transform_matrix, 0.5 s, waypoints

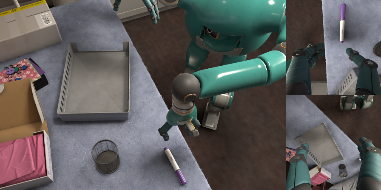R 329 -291 275, 0 0 -100, 0 100 0, 126, tips 0 -75 146, 12 74 147, -12 74 147. L 622 -21 110, 4 5 -100, 68 -74 -1, 56, tips 0 42 146, 12 -31 147, -12 -31 147. Camera 1015 22 910, -50 -21 -84, -38 92 0
right matrix: -1.000 0.000 0.002 0.329 0.000 1.000 0.001 -0.291 -0.002 0.001 -1.000 0.275; gripper: 0.126; thumb: 0.000 -0.075 0.146; index: 0.012 0.074 0.147; middle: -0.012 0.074 0.147
left matrix: 0.735 0.677 0.037 0.622 0.676 -0.736 0.046 -0.021 0.059 -0.008 -0.998 0.110; gripper: 0.056; thumb: 0.000 0.042 0.146; index: 0.012 -0.031 0.147; middle: -0.012 -0.031 0.147

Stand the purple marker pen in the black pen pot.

right matrix: -1.000 0.000 0.002 0.329 0.000 1.000 0.002 -0.291 -0.002 0.002 -1.000 0.275
left matrix: 0.680 0.731 0.050 0.656 0.730 -0.682 0.044 -0.040 0.067 0.007 -0.998 0.043; gripper: 0.037; thumb: 0.000 0.029 0.146; index: 0.012 -0.027 0.147; middle: -0.012 -0.027 0.147
